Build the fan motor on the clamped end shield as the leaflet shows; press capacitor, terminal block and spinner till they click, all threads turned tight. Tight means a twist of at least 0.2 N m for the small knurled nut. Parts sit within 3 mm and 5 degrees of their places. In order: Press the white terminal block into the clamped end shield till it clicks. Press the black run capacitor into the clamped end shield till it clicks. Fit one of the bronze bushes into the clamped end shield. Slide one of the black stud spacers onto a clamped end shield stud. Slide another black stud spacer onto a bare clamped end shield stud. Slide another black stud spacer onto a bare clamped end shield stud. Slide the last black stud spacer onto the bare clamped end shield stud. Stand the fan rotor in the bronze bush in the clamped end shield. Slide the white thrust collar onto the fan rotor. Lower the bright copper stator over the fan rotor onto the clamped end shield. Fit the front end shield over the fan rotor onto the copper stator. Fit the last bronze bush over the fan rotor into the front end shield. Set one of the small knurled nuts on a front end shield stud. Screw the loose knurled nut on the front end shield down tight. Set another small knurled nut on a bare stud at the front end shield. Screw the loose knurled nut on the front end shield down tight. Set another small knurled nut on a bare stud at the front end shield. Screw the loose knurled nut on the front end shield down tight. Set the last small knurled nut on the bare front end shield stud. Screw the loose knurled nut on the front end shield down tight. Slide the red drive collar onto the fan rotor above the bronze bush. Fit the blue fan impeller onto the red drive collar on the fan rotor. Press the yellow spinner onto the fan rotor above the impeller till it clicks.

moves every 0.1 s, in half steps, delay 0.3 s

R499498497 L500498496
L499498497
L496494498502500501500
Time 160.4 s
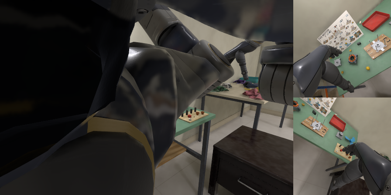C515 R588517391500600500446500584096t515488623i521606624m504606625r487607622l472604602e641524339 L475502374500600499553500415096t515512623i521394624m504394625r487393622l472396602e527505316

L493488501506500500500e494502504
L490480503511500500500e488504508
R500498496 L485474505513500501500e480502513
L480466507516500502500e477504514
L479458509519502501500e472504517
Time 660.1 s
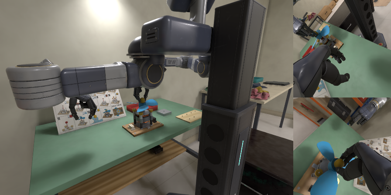C515 R492553436500600499419499442013t517532623i519566626m503553623r490543556l478542551e572503504 L428558388500600500404500471040t515481624i524426625m507426625r490460566l478461559e440511320

R503478497t499498499i499503500m499504500
R505460498t499494500i500506500m500512501r500499502l500499501
R517440507t498492500i502506499m501515501r500496504l501497503
R531428519t498494500i503502499m502512501r500499505l501498505e535470499
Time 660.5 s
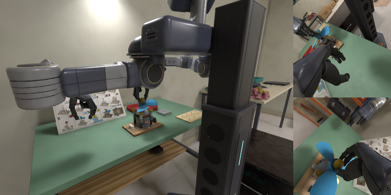C515 R492552436500600498418499442020t517528624i519569626m503557623r490543556l478542551e572502504 L428558388500600500404500471040t515481624i524426625m507426625r490460566l478461559e440511320

R557444534t499498500i503499499m503506501r500499503
R581468546i502499500r500500502l500500502
R592484550500500500500t500500501r500500502l500500502e609524497
R591490552i501500500m501500500r500500502
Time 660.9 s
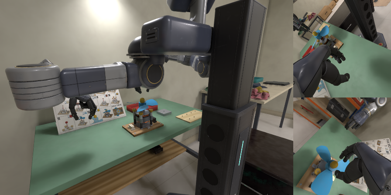C515 R496539439500600499419499442036t515521624i522573625m504571624r490541560l479539555e576498504 L428559388500600500404500471040t515481624i524426625m507426625r490460566l478461559e440511320

R591490552503500499500r500500502l500500502
R588490549r500500502l500500502e602538472
R571492538r500500502e579526471
R550496527r500500502l501500502
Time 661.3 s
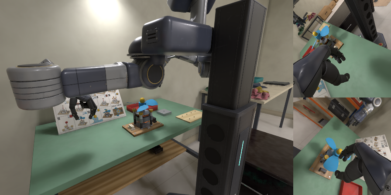C515 R515535450499600499418499442037t515521625i523573625m506572625r490541563l478539557e599502503 L428558388500600500404500471040t515481624i524426625m507426625r490460566l478461559e440512320

R526498515
hold
hold
hold
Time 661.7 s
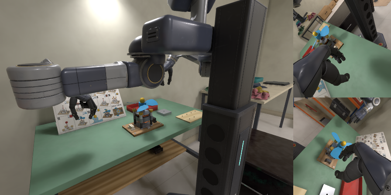C515 R529533457499600500418499442036t515521625i524573625m506572625r490541565l479539559e617509497 L428558388500600500404500471040t515481624i524426625m507426625r490460566l478461559e440511320

hold
hold
hold
R503500499
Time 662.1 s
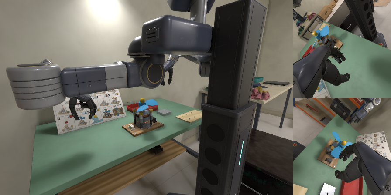C515 R529533458500600500418500442036t515521625i524573625m506572625r490541566l479539560e617510497 L428558388500600500404500471040t515481624i524426625m507426625r490460566l478461559e440511320

hold
hold
hold
hold
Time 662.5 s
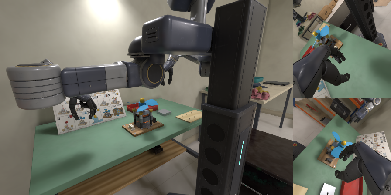C515 R529533458500600500418500442036t515521625i524573625m506572625r490541566l479539560e617510497 L428558388500600500404500471040t515481624i524426625m507426625r490460566l478461559e440511320

hold
hold
hold
hold
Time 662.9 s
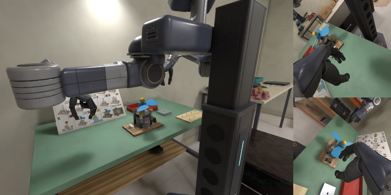C515 R529534458500600500418500442036t515521625i524573625m506572625r490541566l479539560e618510497 L428558388500600500404500471040t515481624i524426625m507426625r490460566l478461559e440511320

done
